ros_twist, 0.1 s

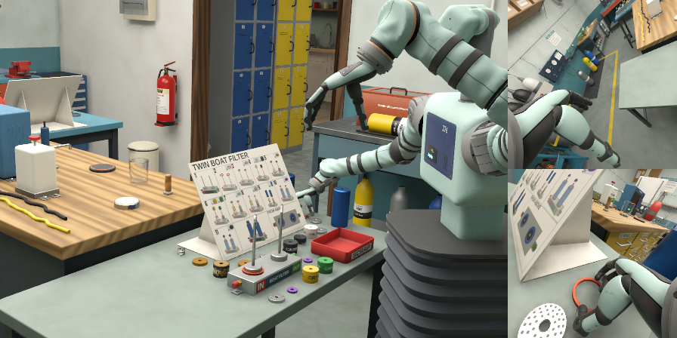R 312 -599 3, 10 41 -91, 97 -24 0, 33, tips 14 8 92, 13 70 92, 5 37 60. L 427 384 523, 0 0 -100, -100 0 0, 81, tips 13 10 103, 18 -89 104, 3 -90 105. Base. Camera 670 1437 722, -9 -96 -26, -100 8 4

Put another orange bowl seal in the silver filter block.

right_twist: {linear: {x: 0.002, y: -0.003, z: 0.017}, angular: {x: 0.00, y: 0.00, z: 0.00}}
right_gripper: {position: 0.018}
right_thumb: {thumb_x: 0.000, thumb_y: 0.000, thumb_z: 0.000}
right_index: {index_x: 0.000, index_y: 0.000, index_z: 0.000}
right_middle: {middle_x: 0.000, middle_y: 0.000, middle_z: -0.016}
left_twist: {linear: {x: 0.000, y: 0.000, z: 0.000}, angular: {x: 0.00, y: 0.00, z: 0.00}}
left_gripper: {position: 0.081}
left_thumb: {thumb_x: 0.000, thumb_y: 0.000, thumb_z: 0.000}
left_index: {index_x: 0.000, index_y: 0.000, index_z: 0.000}
left_middle: {middle_x: 0.000, middle_y: 0.000, middle_z: 0.000}
cmd_vel: {linear: {x: 0.000, y: 0.000}, angular: {z: 0.00}}
